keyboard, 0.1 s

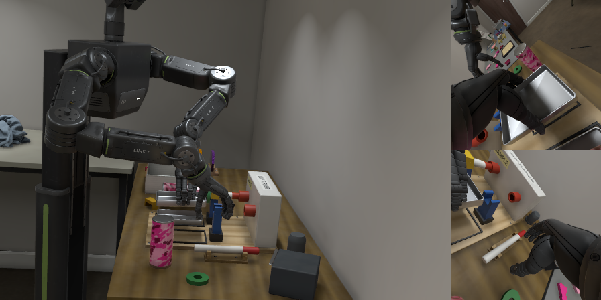R 6 484 1384, 0 100 0, 90 0 43, 61, tips 13 2 104, 18 76 105, 4 75 105, -11 76 102, -23 77 91. L -91 493 1547, 0 100 2, -10 -2 99, 81, tips 12 11 103, 18 -90 104, 3 -89 105, -10 -89 102, -24 -83 88. Base. Camera 624, 2 22 98, 100 -9 0

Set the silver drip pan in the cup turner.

L> d1 f17 s2 x8
